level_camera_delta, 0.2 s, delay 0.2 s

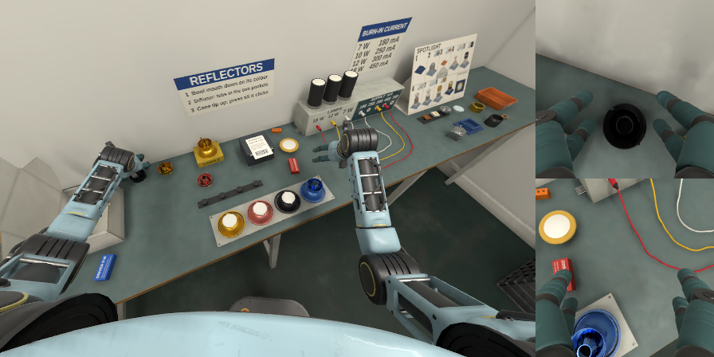R 237 535 475, 5 85 53, 100 0 -9, 112, tips 19 -66 131, 19 66 131, -19 66 131, -19 -66 131. L -529 615 478, -42 79 45, 73 0 69, 68, tips 19 42 131, 19 -42 131, -19 -42 131, -19 42 131. Base. Camera 1456, 0 82 58, 100 0 0

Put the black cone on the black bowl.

R500500500t500500500i500500500m500500500r500499500 L500513501500500500499t500500500i500500500m500500500 B500500500
